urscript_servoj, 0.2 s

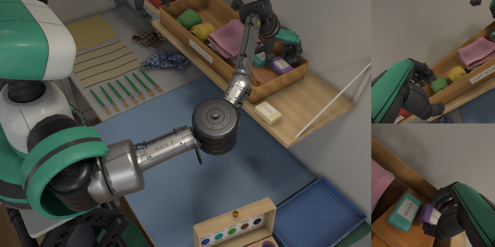R joints 102 20 -82 61 61 -79 42, 672 -120 440, 5 -11 -99, 100 -6 6, 38, tips 15 22 124, 21 74 126, 4 75 125, -13 71 121, -27 71 109. L joints 95 68 -59 133 58 -84 60, 455 194 520, 43 0 -90, -90 1 -43, 49, tips 15 -15 124, 21 -79 125, 4 -79 126, -13 -80 121, -28 -82 109. Torso joints 347. Base. Camera -26 -653 1092, 38 55 -75, 83 -56 1
servoj([1.7821, 0.3544, -1.4272, 1.0574, 1.0641, -1.3736, 0.7275]) # right
rq_move(155) # right
set_thumb([0.015, 0.022, 0.124]) # right
set_index([0.021, 0.074, 0.126]) # right
set_middle([0.004, 0.075, 0.125]) # right
set_ring([-0.013, 0.071, 0.121]) # right
set_little([-0.027, 0.071, 0.109]) # right
servoj([1.6546, 1.1873, -1.0315, 2.3248, 1.0125, -1.4673, 1.0530]) # left
rq_move(124) # left
set_thumb([0.015, -0.015, 0.124]) # left
set_index([0.021, -0.079, 0.125]) # left
set_middle([0.004, -0.079, 0.126]) # left
set_ring([-0.013, -0.080, 0.121]) # left
set_little([-0.028, -0.082, 0.109]) # left
set_torso([0.347])
set_base([0.000, 0.000, 0.0000])

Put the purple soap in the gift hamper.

servoj([1.7752, 0.3573, -1.4289, 1.0655, 1.0593, -1.3703, 0.7343]) # right
rq_move(194) # right
set_thumb([0.016, 0.036, 0.121]) # right
set_index([0.021, 0.065, 0.124]) # right
set_middle([0.004, 0.071, 0.124]) # right
set_ring([-0.012, 0.070, 0.122]) # right
set_middle([0.004, -0.079, 0.125]) # left
